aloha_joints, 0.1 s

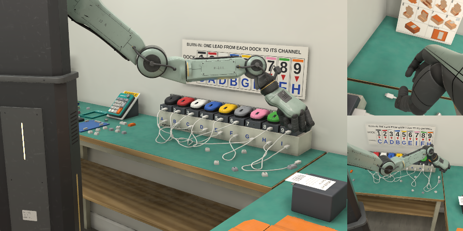R joints 76 42 50 -18 -58 65, 243 -775 127, 32 -18 -93, -63 -78 -6, 14, tips 22 33 129, 23 80 130, 8 52 89, -13 48 80. Torso joints 702. Base. Camera -1298 -671 552, 95 20 -24, 21 -98 0
[1.329, 0.740, 0.881, -0.320, -1.018, 1.136, 0.12, 0.022, 0.033, 0.129, 0.023, 0.080, 0.130, 0.008, 0.052, 0.089, -0.013, 0.048, 0.080, 0.702, 0.000, 0.000, 0.000]

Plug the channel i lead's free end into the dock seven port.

[1.329, 0.737, 0.900, -0.317, -1.032, 1.131, 0.13, 0.022, 0.032, 0.129, 0.023, 0.080, 0.130, 0.008, 0.052, 0.089, -0.013, 0.048, 0.079, 0.678, 0.000, 0.000, 0.000]
